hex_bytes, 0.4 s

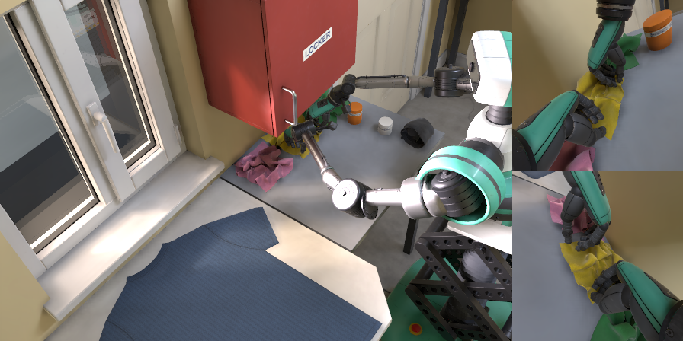R 100 1395 1471, -2 100 0, -100 -2 -1, 0, tips 17 43 123, 22 58 126, 3 56 125, -12 50 122, -27 52 109. L 33 1379 1371, -1 100 4, 19 4 -98, 12, tips 15 -33 125, 21 -60 126, 4 -60 126, -13 -61 122, -28 -63 110. Base. Camera 2169, -7 73 68, 100 9 0

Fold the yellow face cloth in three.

800800800800800800FFF8008008008008008008008008008008008008008008007E87E87F07FA7F775EC827FE83B7FE8007CE8008017C88008007C38008067C4800800800800
